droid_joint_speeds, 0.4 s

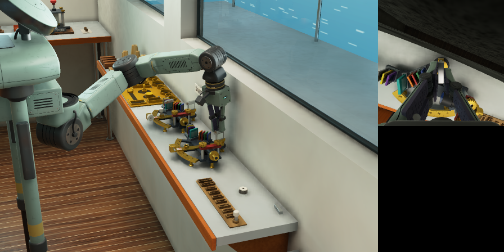R joints -37 107 73 96 81 103 102, 742 -104 98, 16 5 -99, 29 -96 0, 10. Torso joints 588. Base. Camera -29 -1547 776, 38 84 -38, 91 -41 1

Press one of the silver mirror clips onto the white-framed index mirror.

[0.00, -0.02, 0.03, 0.02, 0.02, -0.02, -0.01, 1.00, 0.000, 0.000, 0.000, 0.000]
